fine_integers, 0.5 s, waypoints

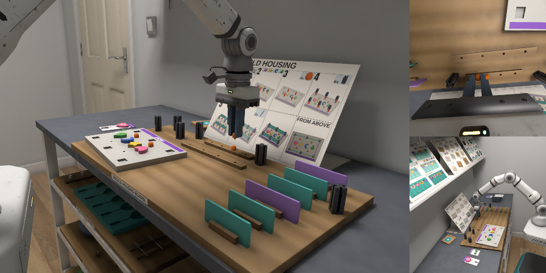R 645 163 90, 0 0 -100, -26 97 0, 12. Camera 241 -497 305, 41 86 -29, 90 -43 2
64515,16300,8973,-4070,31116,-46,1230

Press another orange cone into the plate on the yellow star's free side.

46777,23756,9753,-3031,31281,2,34
